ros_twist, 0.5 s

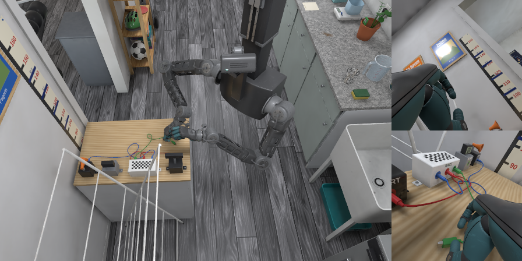R 429 -227 27, 13 20 -97, 86 -52 0, 13, tips 17 27 106, 18 67 108, 7 43 74, -10 40 66. L 503 -130 271, 66 -60 -45, -33 30 -90, 11, tips 18 -28 106, 17 -66 108, 6 -43 74, -10 -40 66. Base. Camera 975 535 1524, -39 -39 -83, -68 73 -2

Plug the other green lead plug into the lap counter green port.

right_twist: {linear: {x: 0.155, y: -0.047, z: 0.098}, angular: {x: 0.02, y: -0.18, z: 0.13}}
right_gripper: {position: 0.013}
right_thumb: {thumb_x: 0.000, thumb_y: 0.000, thumb_z: 0.000}
right_index: {index_x: 0.000, index_y: 0.000, index_z: 0.000}
right_middle: {middle_x: 0.000, middle_y: 0.000, middle_z: 0.000}
right_ring: {ring_x: 0.000, ring_y: 0.000, ring_z: 0.000}
left_twist: {linear: {x: 0.000, y: 0.000, z: 0.000}, angular: {x: 0.00, y: 0.00, z: 0.00}}
left_gripper: {position: 0.012}
left_thumb: {thumb_x: 0.000, thumb_y: 0.000, thumb_z: 0.000}
left_index: {index_x: 0.000, index_y: 0.000, index_z: 0.000}
left_middle: {middle_x: 0.000, middle_y: 0.000, middle_z: 0.000}
left_ring: {ring_x: 0.000, ring_y: 0.000, ring_z: 0.000}
cmd_vel: {linear: {x: 0.000, y: 0.000}, angular: {z: 0.000}}
